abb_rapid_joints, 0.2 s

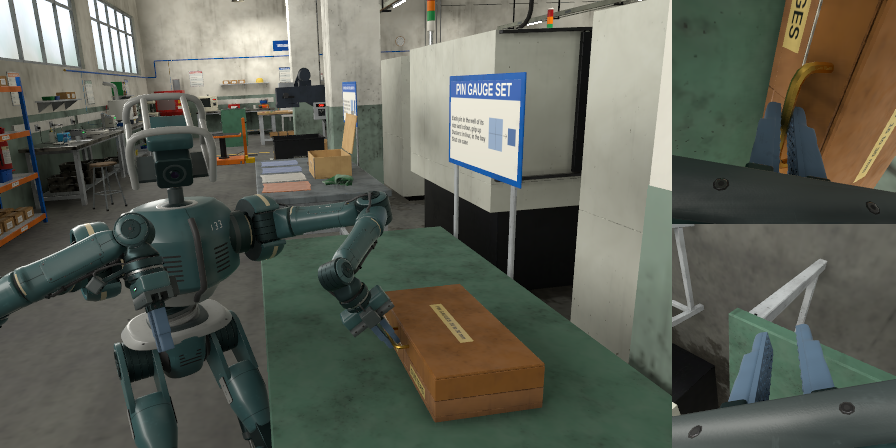R joints 93 48 -67 119 -100 102 -23, 452 -182 205, 43 1 -90, -90 0 -43, 22. L joints 104 44 -112 106 -112 97 35, 495 300 70, 24 52 -82, 36 73 58, 8. Torso joints 285. Base. Camera 1327 -395 634, -80 54 -26, 57 82 -5
T_ROB_R: MoveAbsJ [93.1,47.8,-66.8,119.3,-100.1,102.0,-22.7], vmax, fine, tool0;
T_ROB_R: g_MoveTo 21.8;
T_ROB_L: MoveAbsJ [104.0,44.4,-111.8,106.3,-112.1,96.7,35.3], vmax, fine, tool0;
T_ROB_L: g_MoveTo 7.8;
Set_torso [285.5];
Set_base [0.0,0.0,0.0];

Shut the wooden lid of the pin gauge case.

T_ROB_R: MoveAbsJ [93.1,47.6,-66.9,119.1,-100.2,102.0,-22.7], vmax, fine, tool0;
T_ROB_L: MoveAbsJ [103.5,44.5,-112.2,105.7,-113.2,96.1,34.9], vmax, fine, tool0;
T_ROB_L: g_MoveTo 5.2;
Set_base [-0.1,0.0,0.0];
